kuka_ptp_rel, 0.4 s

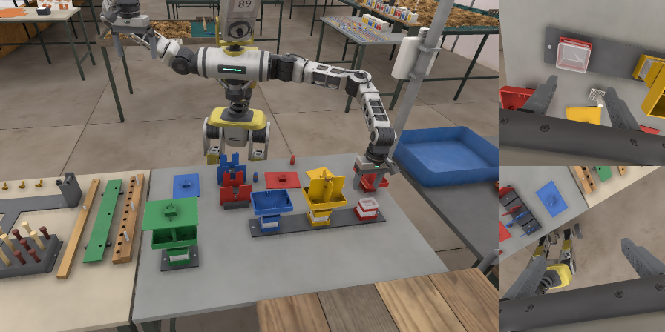R joints 167 56 -124 100 -46 115 -138, 301 -300 1317, 0 0 -100, 0 -100 0, 110. L joints 90 73 -103 68 95 -77 10, 439 545 942, 1 0 -100, 26 -97 0, 69. Torso joints 463. Base. Camera 1296 199 1651, -79 -8 -61, -12 99 3

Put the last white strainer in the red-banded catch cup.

L: PTP_REL {A1 0.62, A2 7.60, A3 1.08, A4 20.22, A5 -4.15, A6 -1.08, A7 10.83}
